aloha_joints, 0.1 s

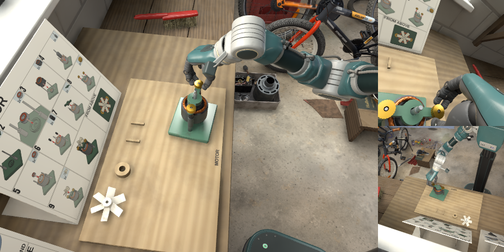R joints 22 36 -15 118 20 -98 42, 525 -240 135, 0 1 -100, 95 -32 -1, 20, tips 13 29 124, 25 64 125, 6 65 125, -10 43 56, -22 42 50. Torso joints 766. Camera 365 280 721, 19 -53 -83, -93 -37 3
[0.390, 0.625, -0.267, 2.062, 0.343, -1.706, 0.736, 0.21, 0.013, 0.029, 0.124, 0.025, 0.064, 0.125, 0.006, 0.065, 0.125, -0.010, 0.043, 0.056, -0.022, 0.042, 0.050, 0.766]

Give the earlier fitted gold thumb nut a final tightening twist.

[0.390, 0.624, -0.268, 2.062, 0.342, -1.707, 0.737, 0.31, 0.015, 0.022, 0.124, 0.025, 0.071, 0.125, 0.006, 0.072, 0.125, -0.010, 0.042, 0.058, -0.022, 0.041, 0.051, 0.766]
